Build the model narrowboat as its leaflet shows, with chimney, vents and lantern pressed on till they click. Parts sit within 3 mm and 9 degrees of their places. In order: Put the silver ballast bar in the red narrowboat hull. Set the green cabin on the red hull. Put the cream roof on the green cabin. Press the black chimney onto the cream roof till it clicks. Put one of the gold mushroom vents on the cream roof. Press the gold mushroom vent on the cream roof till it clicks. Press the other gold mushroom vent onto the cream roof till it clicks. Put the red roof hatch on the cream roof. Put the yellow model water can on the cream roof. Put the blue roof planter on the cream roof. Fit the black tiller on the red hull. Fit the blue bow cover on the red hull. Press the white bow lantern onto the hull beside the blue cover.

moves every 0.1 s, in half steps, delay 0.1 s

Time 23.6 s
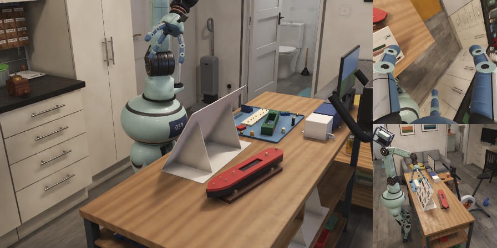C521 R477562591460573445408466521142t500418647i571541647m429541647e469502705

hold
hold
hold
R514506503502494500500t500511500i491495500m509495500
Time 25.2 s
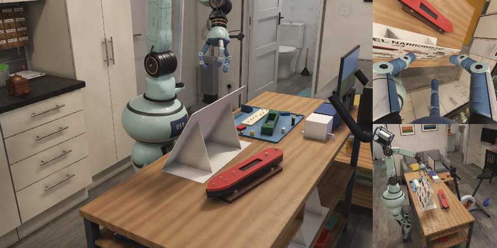C521 R530582615491588453430461440071t500450647i535520647m465520647e472502699

R581534585518452507500t500512500i496498500m504498500
R574532591518452507500t500512500i495498500m504498500
R570532595518452507500t500512500m503498500
R564530598515450509500t500506499i490494497m511494497
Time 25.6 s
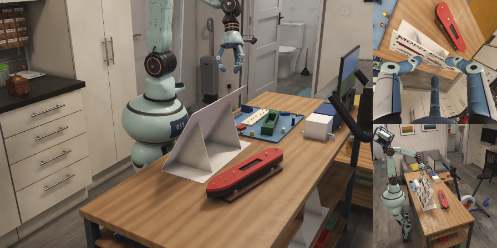C521 R547589634499593462459466416051t500464647i527516647m472516647e474502696

R558530602515450509500t500504500i499499500m501499500
R549528607516450507500t500508498i491494497m509495497
R543528611516450507500t500501500i503502501m496502501
R535524612515450509500t500499501
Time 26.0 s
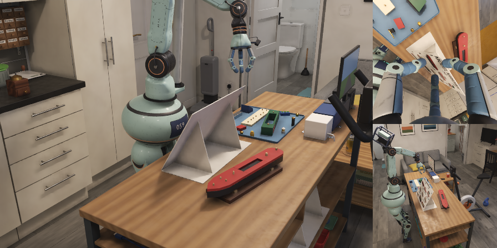C521 R560597660505596474500474403033t500473645i520512645m480512645e478503695

R531526616515450509500
R523528616515450509500
R514530617515450509500
R507538615514452507500
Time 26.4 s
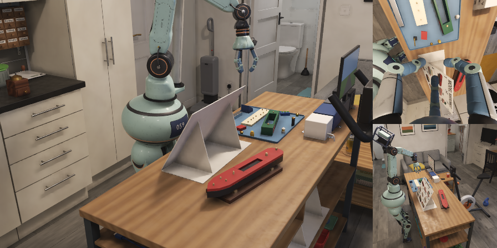C521 R565603686505599485537484409043t500470647i525515646m474515646e483503696

R501552612514452507500
R493564602512456507500
R490576594512460507500
R489586581510464507500
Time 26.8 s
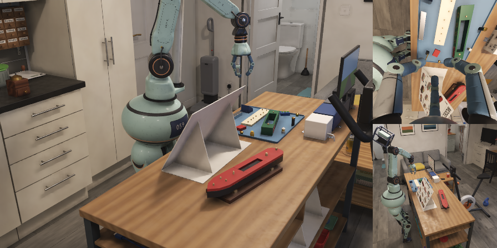C521 R563616708503600494566494425043t500470647i525515646m474515646e491505699

R487598571510468505500
R486606557508474503500
R487612543506482502500
R492614526504490502500
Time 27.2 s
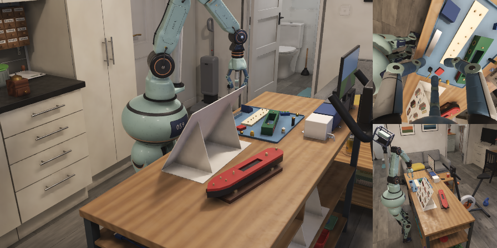C521 R560639722500600499580499440043t500470647i525515646m474515646e506510705

R497610510502496500500
R500594502502498498500
R500574500
R498548498
